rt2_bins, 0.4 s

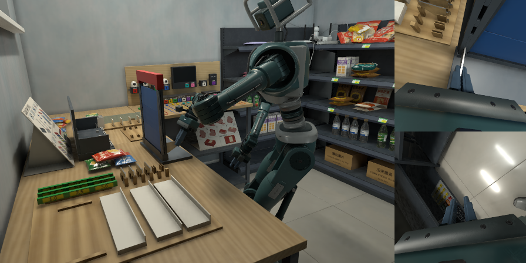R 260 -304 557, 52 -15 -84, -85 -15 -50, 17. L 445 220 879, 44 37 -82, 65 -76 0, 2. Base. Camera 76 1333 1274, 23 -93 -28, -97 -23 -4

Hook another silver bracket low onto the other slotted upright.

0 128 128 128 128 128 128 215 128 128 128 128 128 128 220 128 128 128
